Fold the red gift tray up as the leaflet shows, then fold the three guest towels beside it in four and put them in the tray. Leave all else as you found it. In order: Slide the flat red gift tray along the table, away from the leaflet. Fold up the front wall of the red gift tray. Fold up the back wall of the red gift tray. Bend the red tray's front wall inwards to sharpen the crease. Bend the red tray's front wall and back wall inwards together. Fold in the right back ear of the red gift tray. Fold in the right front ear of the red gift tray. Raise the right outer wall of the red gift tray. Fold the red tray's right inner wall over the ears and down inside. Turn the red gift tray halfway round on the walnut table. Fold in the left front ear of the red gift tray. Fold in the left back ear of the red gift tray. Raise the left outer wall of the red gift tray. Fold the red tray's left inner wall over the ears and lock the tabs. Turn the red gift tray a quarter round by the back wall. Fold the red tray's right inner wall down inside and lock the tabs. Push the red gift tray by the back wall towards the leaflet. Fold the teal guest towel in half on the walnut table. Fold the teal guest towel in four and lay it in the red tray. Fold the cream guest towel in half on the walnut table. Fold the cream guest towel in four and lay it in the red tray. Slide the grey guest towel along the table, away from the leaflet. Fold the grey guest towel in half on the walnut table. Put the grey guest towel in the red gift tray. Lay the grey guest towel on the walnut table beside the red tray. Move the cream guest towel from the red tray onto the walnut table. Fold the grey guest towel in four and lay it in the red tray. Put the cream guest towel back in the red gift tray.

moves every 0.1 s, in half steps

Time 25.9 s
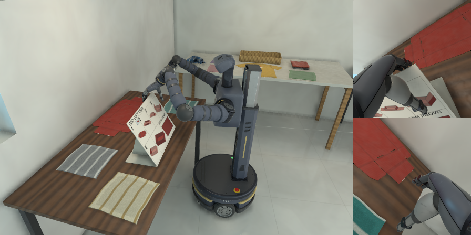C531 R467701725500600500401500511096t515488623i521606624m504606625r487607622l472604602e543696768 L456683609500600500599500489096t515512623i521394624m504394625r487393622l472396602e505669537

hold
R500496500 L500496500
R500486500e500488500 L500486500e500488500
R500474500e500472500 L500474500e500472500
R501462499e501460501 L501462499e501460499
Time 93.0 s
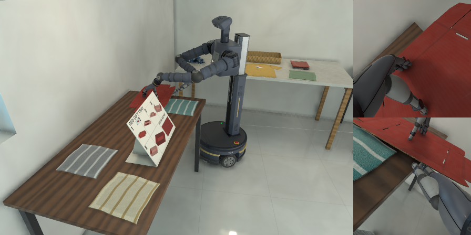C531 R509743750499594466400500501030t556604574i527644596m504654602r482645597l460623585e501685838 L438735733498600500595502468096t515513623i521394624m504394626r487393621l472396602e532676690

R472500505e495486513
R479490503e494482508
R486482502 Lt500499500m500499500
R490480501
R490480501 Lm500501500
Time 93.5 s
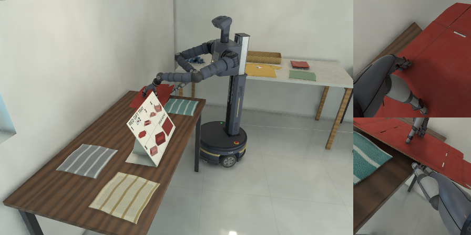C531 R505740750500594466400500501030t556604574i526643598m504654602r482645597l460623585e500681840 L437735733499600500595501468096t515512623i521394624m504391625r487393621l472396602e532676690

R490482501
R490482501
R490484501i501502498 Lm500502501
R489486502i501502497
R489486502m500501499 Lm500503501
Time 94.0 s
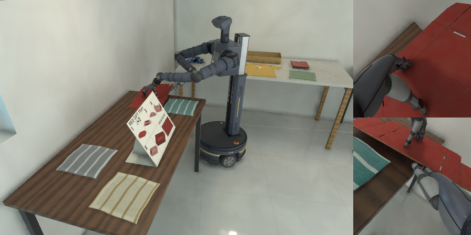C531 R503736751500594466400501501029t556604574i526642599m504653603r482645597l460623585e500679841 L437735733500600500595500468096t515513622i521394624m503391625r487393621l472396602e531676691

R490488501 Lt500501499m501503501
R492492500i502503496m501501499 Lt500503499m501504501
R494496500i502504495m501502498 Lt499504498
Lt500503498m501504501
Ri502505495 Lm501504501
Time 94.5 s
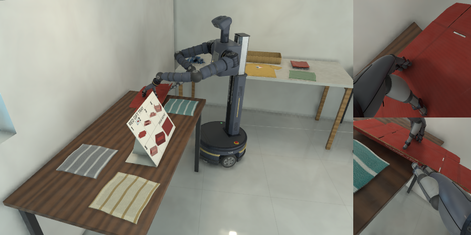C531 R502735751500594466400501501029t556604574i526642598m504653603r482645597l460623585e499678842 L437735733500600500595500468096t515514622i521394624m503392625r487393621l472396602e531675691

Rm501502497 Lt500502499m502505501
Rm501501498
Ri502504495m501502496 L506514497
Rm500503496 L506514497500502497500
Ri502505493m499503496 Lm501505501
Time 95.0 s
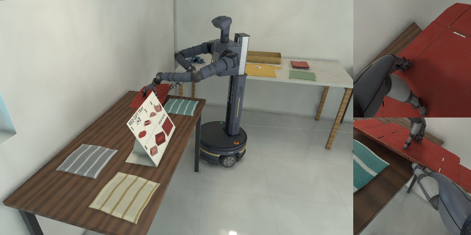C531 R502735751500594466400501501028t556604574i527642599m505652605r482645597l460623585e499678842 L437735733500600500595500468096t515513621i521394624m504393625r487393621l472396602e531675691

hold
hold
hold
Rm500503497
hold
Ri502505492m500502497 Lt501502499m501505502
